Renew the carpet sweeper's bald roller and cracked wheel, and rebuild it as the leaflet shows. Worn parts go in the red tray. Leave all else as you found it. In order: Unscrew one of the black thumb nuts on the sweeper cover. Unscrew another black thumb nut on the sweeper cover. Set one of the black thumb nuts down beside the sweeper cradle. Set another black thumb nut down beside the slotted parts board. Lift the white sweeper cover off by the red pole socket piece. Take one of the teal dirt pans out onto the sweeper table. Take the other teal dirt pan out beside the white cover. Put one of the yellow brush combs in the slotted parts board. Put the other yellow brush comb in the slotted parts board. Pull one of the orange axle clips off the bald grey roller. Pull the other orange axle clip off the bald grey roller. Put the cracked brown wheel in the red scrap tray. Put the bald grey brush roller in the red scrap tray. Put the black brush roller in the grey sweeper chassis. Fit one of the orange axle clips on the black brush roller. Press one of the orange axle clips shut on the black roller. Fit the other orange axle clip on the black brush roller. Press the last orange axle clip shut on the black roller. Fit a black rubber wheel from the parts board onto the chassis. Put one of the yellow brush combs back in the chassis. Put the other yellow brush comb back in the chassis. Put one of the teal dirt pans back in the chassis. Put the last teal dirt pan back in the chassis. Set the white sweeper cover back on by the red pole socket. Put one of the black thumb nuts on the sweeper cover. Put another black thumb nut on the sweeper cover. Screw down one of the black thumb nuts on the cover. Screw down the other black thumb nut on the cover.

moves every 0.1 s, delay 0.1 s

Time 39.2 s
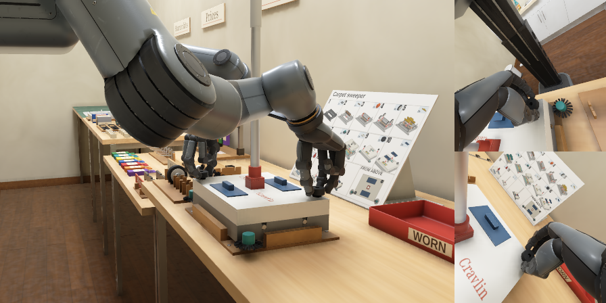C509 R543554468500600500575500566025t517526623i525567625m506567624r487540566e484506371 L487554507500600500572500569024t517474624i525433625m506433625r487460567e433479559

R500501500500501500500t500501500i500498499m500499500 L500501500500502500500t501494498i500502499m500502499r500500499
R500501500500499500500t500506499i500496499m500498499r500500499 L500501500500499500500t501489497i500504498m500503498r500500497
R499501500499480500500t501508498i500495499m500498498r500500497 L499500499501480500500t501488497i500505499m500505498
R499500500499458501500t500506499m500498499 L499500499501459500500i500505499r500500497
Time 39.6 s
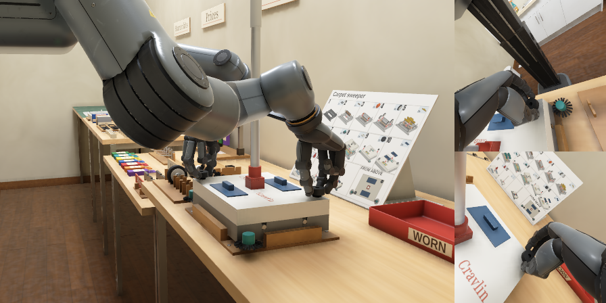C509 R543554468500600500572500569023t517526623i525566624m506566624r487540566e486504369 L487554507500600500570500572022t517473623i525434624m506434624r487460565e431479560

R500500499500449501500t501507499m500497499r500500497 L499500499500450500500i500506499r500500497
R501500498500449501500t501508498i500495499r500500497e536462499 L499500499500449500500t501488497r500500497
R501500498500450501500t501509498i500494499m500496499 L499500499500449500500i500505499r500500497
R501500499500450501500t500510498r500500497 L499501499500450500500
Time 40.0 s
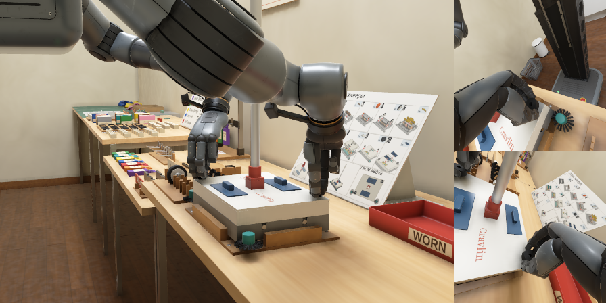C509 R543554468500600499517501599022t517527623i525566624m506565624r487540562e498491367 L487554507500600501513499599022t516473623i525435625m506434624r487460562e417478565

R501499499500450501500t500509498i499493498r500500497 L499501499500451500500t502488497r500500497
R500499499500450501500 L500501499500452500500e456511494
R500499500500451501500r500501498 L500501499500452499500
R500499500500450501500 L500500499500451499500r500499499e452540470
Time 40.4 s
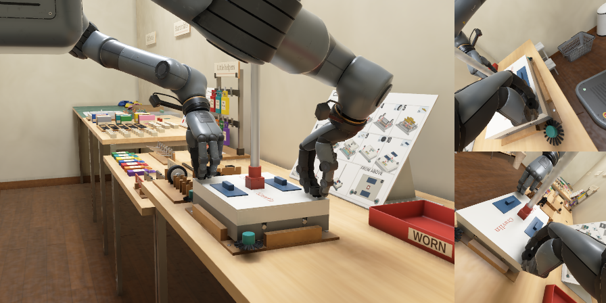C509 R543554467501600500446501584022t517528623i525566625m506566624r487540559e508484380 L487554507499600500443499582022t516473623i525435625m506434624r487460559e400478565

R500499500500453501500 L501500500501453499500
R500499499500471501500r500501499 L501500501501469499500
Lt503488497r500499499
R500499500499498500500t500508498i500494499m500497499r500501499
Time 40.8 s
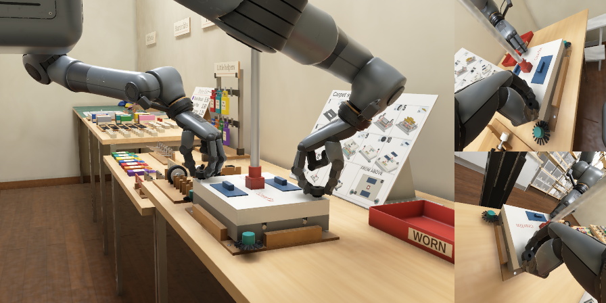C509 R543554467499600501407499536022t517527623i525566624m506565624r487542557e512481399 L486554506500600499406500533022t516472623i525435625m506434624r487459558e383494552

Rt500507498i500495499m500498499r500501499
Rt500506499
Rt500505499i500496499 Lt501491498i500504499m500504499r500499500
Rt500502500i500499500m500499500 L500500500500499500500t500497500i500501500m500501500
